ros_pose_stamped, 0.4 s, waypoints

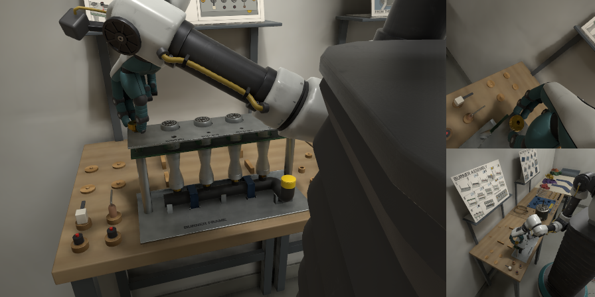R 405 -326 195, -1 0 -100, 70 -72 0, 27, tips 16 26 124, 24 68 125, 7 68 125, -10 41 64, -22 39 59. Base. Camera 187 170 393, 12 -89 -44, -99 -12 -2
pose: {position: {x: 0.4053, y: -0.3258, z: 0.1949}, orientation: {x: -0.926, y: -0.377, z: 0.005, w: 0.000}}
gripper: {position: 0.0272}
thumb: {thumb_x: 0.0155, thumb_y: 0.0258, thumb_z: 0.1237}
index: {index_x: 0.0236, index_y: 0.0679, index_z: 0.1251}
middle: {middle_x: 0.0067, middle_y: 0.0682, middle_z: 0.1250}
ring: {ring_x: -0.0100, ring_y: 0.0407, ring_z: 0.0636}
little: {little_x: -0.0218, little_y: 0.0392, little_z: 0.0585}
base: {forward: 0.0000, left: 0.0000, turn_left: 0.000}

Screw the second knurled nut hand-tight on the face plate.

pose: {position: {x: 0.4057, y: -0.3263, z: 0.1959}, orientation: {x: -0.678, y: -0.735, z: 0.001, w: 0.001}}
gripper: {position: 0.0274}
thumb: {thumb_x: 0.0157, thumb_y: 0.0257, thumb_z: 0.1237}
middle: {middle_x: 0.0067, middle_y: 0.0678, middle_z: 0.1250}
ring: {ring_x: -0.0100, ring_y: 0.0407, ring_z: 0.0655}
little: {little_x: -0.0215, little_y: 0.0393, little_z: 0.0588}
